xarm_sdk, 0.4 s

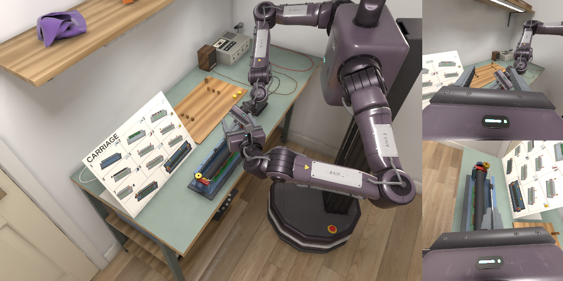R 490 159 130, 57 58 -59, 82 -41 40, 3. L 443 275 337, 36 -93 -9, -93 -36 0, 80. Base. Camera 394 983 1032, 13 -65 -75, -99 -14 -5
right.set_servo_cartesian([490.3, 158.7, 129.9, 145.8, -44.7, 89.3])
right.set_gripper_position(21)
left.set_servo_cartesian([443.2, 275.0, 336.8, 177.6, -84.8, -66.6])
left.set_gripper_position(615)
base.move(0.0, 0.0, 0.0)

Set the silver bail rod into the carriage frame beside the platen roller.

right.set_servo_cartesian([465.7, 210.9, 118.7, 141.0, -42.8, 92.7])
right.set_gripper_position(0)
left.set_servo_cartesian([442.9, 275.5, 336.8, 178.1, -84.8, -67.1])
base.move(0.1, 0.2, 0.0)
